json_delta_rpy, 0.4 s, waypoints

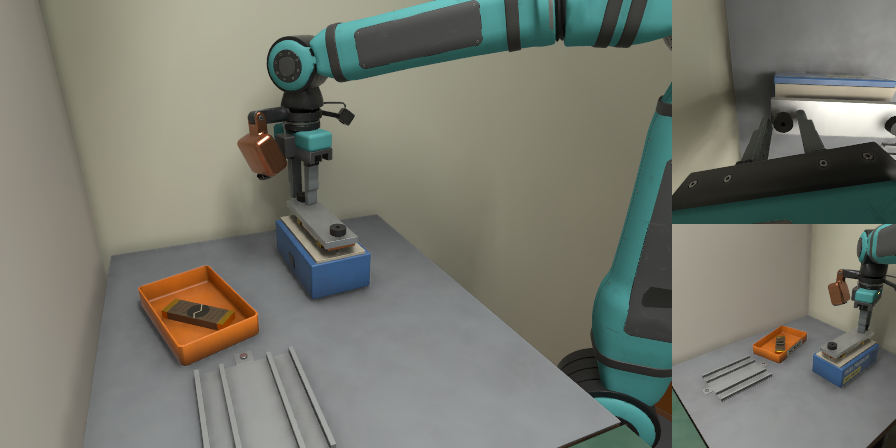R 590 -135 114, 0 0 -100, -73 69 0, 35. Camera 436 609 402, 12 -90 -42, -99 -13 0

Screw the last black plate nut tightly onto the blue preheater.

{"arm": {"position": {"x": -0.1, "y": -0.6, "z": -0.2}, "rotation": {"roll": 0.0, "pitch": 0.0, "yaw": 57.3}}}
